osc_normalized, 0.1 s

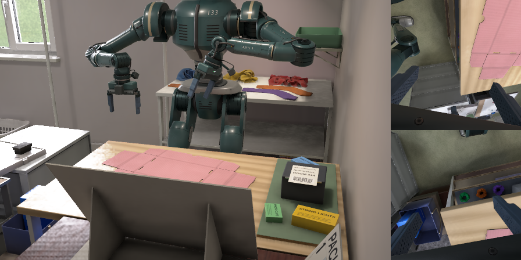R 318 -268 121, 0 0 -100, 0 100 0, 110. L 318 57 208, 17 -36 -92, 93 -24 27, 110. Base. Camera 1736 482 594, -90 -28 -34, -29 96 -2

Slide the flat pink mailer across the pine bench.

[0.000, 0.000, 0.000, 0.000, 0.000, 0.000, -1.00, -0.020, 0.028, -0.001, 0.020, 0.032, 0.042, -1.00, 0.000, 0.000, 0.000]
